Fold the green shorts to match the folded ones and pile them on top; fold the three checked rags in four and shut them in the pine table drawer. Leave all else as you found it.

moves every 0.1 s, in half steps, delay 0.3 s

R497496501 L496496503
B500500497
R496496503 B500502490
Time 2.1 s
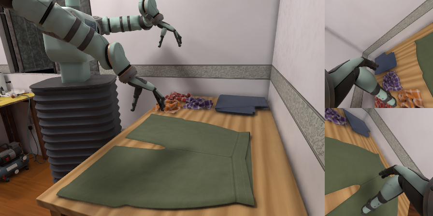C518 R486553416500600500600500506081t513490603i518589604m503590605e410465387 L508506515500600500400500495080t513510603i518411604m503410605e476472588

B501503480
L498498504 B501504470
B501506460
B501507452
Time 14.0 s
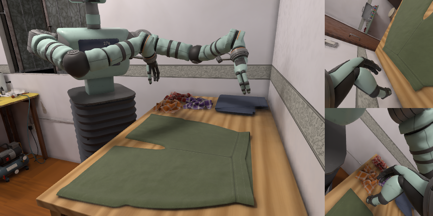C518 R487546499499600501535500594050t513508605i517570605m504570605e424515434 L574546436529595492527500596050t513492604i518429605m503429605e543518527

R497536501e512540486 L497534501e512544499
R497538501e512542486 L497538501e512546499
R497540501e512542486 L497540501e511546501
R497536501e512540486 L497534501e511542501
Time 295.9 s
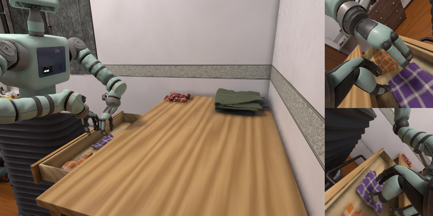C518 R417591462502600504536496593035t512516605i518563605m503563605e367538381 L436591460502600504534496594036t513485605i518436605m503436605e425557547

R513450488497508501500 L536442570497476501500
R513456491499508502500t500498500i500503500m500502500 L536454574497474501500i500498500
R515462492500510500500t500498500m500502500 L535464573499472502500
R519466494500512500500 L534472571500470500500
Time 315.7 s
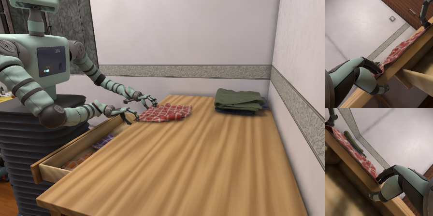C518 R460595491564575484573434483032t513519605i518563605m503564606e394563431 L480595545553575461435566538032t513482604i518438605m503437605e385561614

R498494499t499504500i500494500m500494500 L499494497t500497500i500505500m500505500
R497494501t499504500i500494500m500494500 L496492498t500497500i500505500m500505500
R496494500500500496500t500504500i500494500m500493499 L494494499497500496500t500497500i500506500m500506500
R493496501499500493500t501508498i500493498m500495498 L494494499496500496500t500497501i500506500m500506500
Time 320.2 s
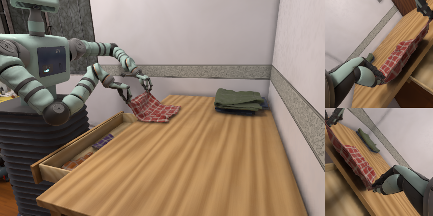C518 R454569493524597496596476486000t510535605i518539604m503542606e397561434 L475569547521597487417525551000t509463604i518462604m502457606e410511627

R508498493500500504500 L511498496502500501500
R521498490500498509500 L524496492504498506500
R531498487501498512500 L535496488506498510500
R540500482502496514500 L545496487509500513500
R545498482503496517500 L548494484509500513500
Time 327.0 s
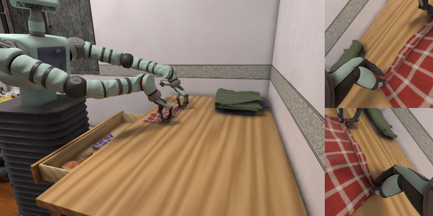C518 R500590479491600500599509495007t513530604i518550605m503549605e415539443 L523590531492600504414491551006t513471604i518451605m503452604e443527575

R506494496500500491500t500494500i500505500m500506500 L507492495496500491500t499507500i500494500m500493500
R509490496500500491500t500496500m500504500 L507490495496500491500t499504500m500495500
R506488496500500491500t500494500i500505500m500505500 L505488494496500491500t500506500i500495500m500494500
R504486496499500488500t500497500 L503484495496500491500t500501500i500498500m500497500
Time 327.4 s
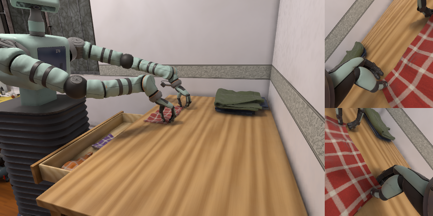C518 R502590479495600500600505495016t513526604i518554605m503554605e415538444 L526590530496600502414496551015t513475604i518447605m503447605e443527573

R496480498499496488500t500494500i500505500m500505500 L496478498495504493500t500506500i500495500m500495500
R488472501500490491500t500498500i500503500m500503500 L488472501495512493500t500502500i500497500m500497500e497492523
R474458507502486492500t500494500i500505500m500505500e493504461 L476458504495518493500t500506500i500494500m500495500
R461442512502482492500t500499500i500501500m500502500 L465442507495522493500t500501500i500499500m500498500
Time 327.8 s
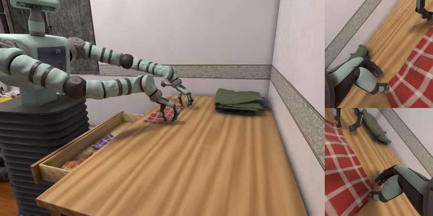C518 R505587478504600499600496496027t513520604i518559605m503559605e415539442 L528587529503600498414504551026t513480604i518441605m503440605e443528574

R453438512501480494500t500494500i500505500m500505500 L462438510496524494500t500506500i500495500m500495500
R454442515499478497500t500493500i500506500m500506500 L462442508499526497500t500507500i500494500m500494500
R461448516497474501500 L467448503500530500500
R465456516498472504500 L472454502502532501500
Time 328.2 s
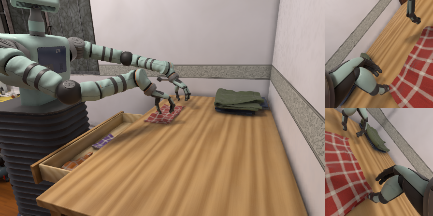C518 R500579480510600500599490506035t512516604i518563605m503564605e413541433 L524579530508599494421510561035t512484604i518436605m503436605e441524585

R468458520499472506500 L473458500505532503500
R470458523498472508500 L472458497506534505500
R474458525499472506500 L473458495504534504500
R475462528499472506500 L474460494505532503500
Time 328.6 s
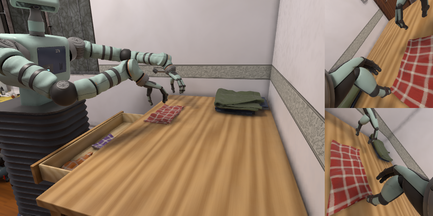C518 R491567484510599501596490527047t512509604i518569605m503569605e411540426 L517567531508599493439510578047t512490604i518431605m503430605e439521593

R476464530497472505500 L475464492505532503500
R477468533497472505500 L473468491505532503500
R479472532497474505500 L476472490505530503500
R483476529499478506500 L480476490505528503500
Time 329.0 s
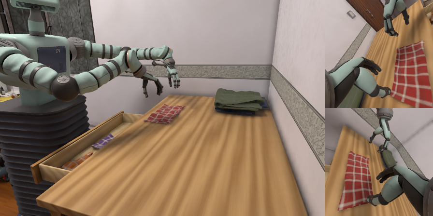C518 R485559491505600501588495547048t512509604i518569605m503570605e413535426 L511559531504600496460505592048t512491604i518431605m503430605e440518592

R487482522500482504500 L485482490504522502500
R490488515499488502500 L488488492504514502500
R494492508500494500500 L491490496502508501500
hold
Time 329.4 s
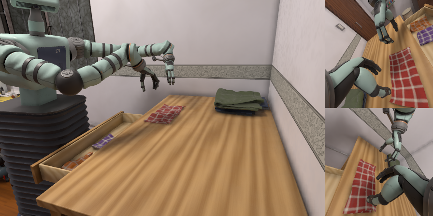C518 R481554498501600500578499563048t512509604i518569605m503570605e416531429 L507554529501600499482502598048t512491604i518431605m503430605e441515589

R496496498
R496496498500500500500
hold
R498504499e504502500 L496506498e504510491
R498520499e509516496 L497522496501500503500e508534493
R499538497501500503500e513534491 L499538497e512560495
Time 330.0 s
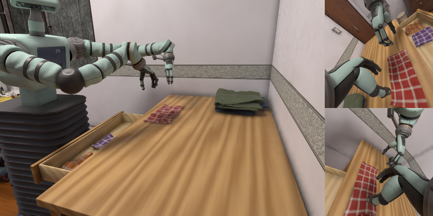C518 R480553499500600500575500566048t512509604i518569605m503570605e417530430 L506553528501600499487501599048t512491604i518431605m503430605e442514588

R502548496e516546490 L501548498e511572501
R501550498e516548490 L500552500e510570503
R496542498e517544488 L497542501e511562505
R496534500e517542488 L496534500e511556505
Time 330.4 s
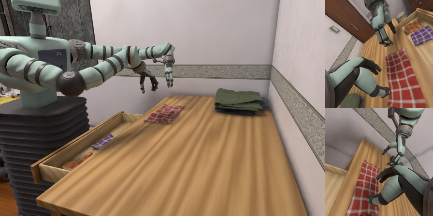C518 R480559499499600500575501566048t512509604i518569605m503570605e418534429 L506559528499600500487500599048t512491604i518431605m503430605e443521588

R496534500e518542491 L495534497e513554505
R496534498e519542489 L496534498e513552505
R496532498e521538488 L498530499e513552505
R496528498e522534487 L496526498e514550507
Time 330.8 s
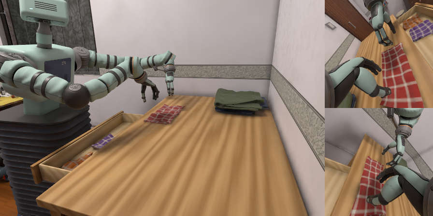C518 R481570499499600500575501566048t512509604i518569605m503570605e422544426 L506570528499600500487500599048t512491604i518431605m503430605e445536590

R496516498e524528488 L494516499e515544510
R496500500499500497500e518508491 L494498499499500497500e511524505
Re506494496
hold
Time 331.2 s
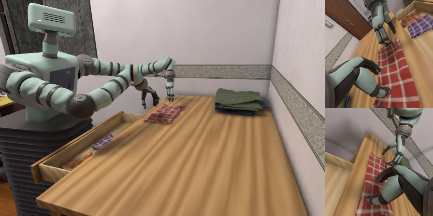C518 R481578499499600500575501566048t512509604i518569605m503570605e426553423 L506578528500600500487500599048t512491604i518431605m503430605e447547593

R495498497
hold
hold
R505500503500494500500 L504500491500506500500
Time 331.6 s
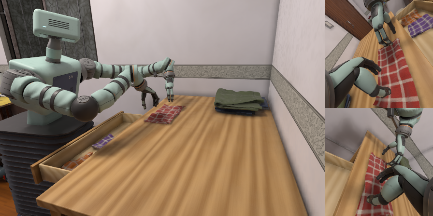C518 R480578500501600499575500566048t512509604i518569605m503570605e429553421 L506578528501600500487501599048t512491604i518431605m503430605e448550595

R509500509500486500500 L509498482500512500500
R517502515502478501500 L514502471499520502500
R524506519503472499500 L517506462499528502500
R525510522503470499500 L513510457502532501500
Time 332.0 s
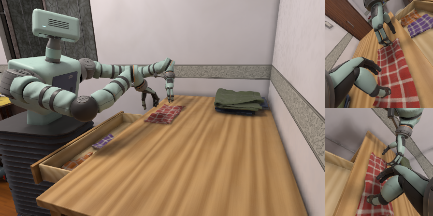C518 R481578500500600499574500567048t512509604i518569605m503570605e429553422 L507578528501600499489501599048t512491604i518431605m503430605e449550593

R520512526503468499500 L506512456500532500500
R516514530501470498500 L497514458500528500500
R513520536501476498500 L488518456501522498500
R512524535501480498500 L488522458499520497500
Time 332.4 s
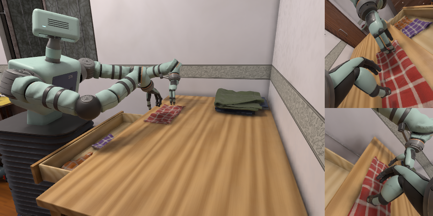C518 R486580504500600501559500581048t512509604i518569605m503570605e430554428 L510580520499600499509501600048t512491604i518431605m503430605e454549580

R510526530501480498500 L488526465498520499500
R505524516501486498500 L491524478500514500500
R500522504501494498500 L493522492500508500500
R496518498500498500500 L495518497
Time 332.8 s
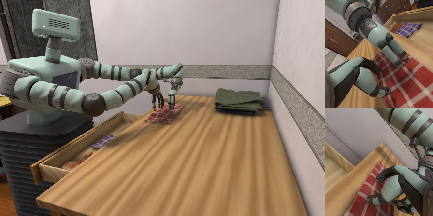C518 R490585512500600501542499591048t512509604i518569605m503570605e432555439 L509585511499600499528501596048t512491604i518431605m503430605e456550569

R496512498 L496512500
R498508499 L497508501
R496508498 L497506501
L497508501
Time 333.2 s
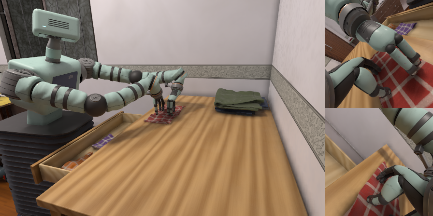C518 R491590514500600502535498594048t512509604i518569605m503570605e431557443 L509590508498600498535502594048t512491604i518430605m503430605e457552564

hold
Rt502499500 Lt502500500m501500500
Rm501501500
Rt502501500i500498500m501499500 Lt502498500i500502500m501501500
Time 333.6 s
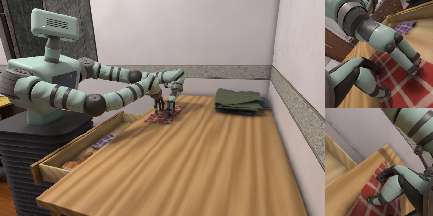C518 R491591514500600501535499594048t511509604i518569605m503570605e431557443 L508591508499600499535502594048t511491604i518431605m503430605e456552564

Rt502506500i500497500 Lt501493500i500504500m500502500
R498508499t502514499i499492500m500496500 Lt502485499i499509500m500504500
Rt502521497i499488498m500494499 Lt502477496i499513498m500507499
Rt502522496i499487498m500493499 Lt502477496i499513498m500508499
Rt502521495i500486497m500491499 Lt502481496i500511498m500509499
Rt501510498i500491499m500494500 Lt501493499i500506499
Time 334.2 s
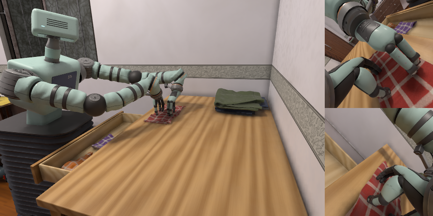C518 R491591514500600501535499594045t512511604i518567605m504569605e431557443 L508591508499600499535501594043t512489604i518434605m504432605e456552564

Rt500501500i500496500m500497500 Lt500501501i500501500m500503501
Rt499490504i500504502m500502502 Lt499511503i500495501m500498501
Rt499483504i500509502m500505502 Lt499517504i500490502m500495502
Rt499483504i501510502m500505502 Lt499516503i501490502
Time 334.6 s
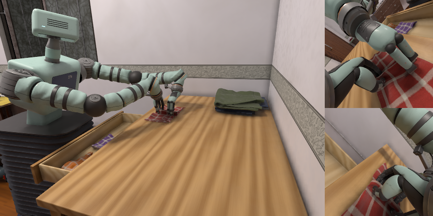C518 R491591514500600502535498594010t514534600i517554603m504559603e431557443 L508592508499600498535502594009t514466600i517447603m504441603e456553564

Rt499483503i501510502m500505502 Lt499516503i501491502m500495502
Rt500485502i501508501m500504501 Lt499515502i501494501
Rt500486501m500504501 Lt499514501m500497501
Rt500487500i500504500 Lt499512501
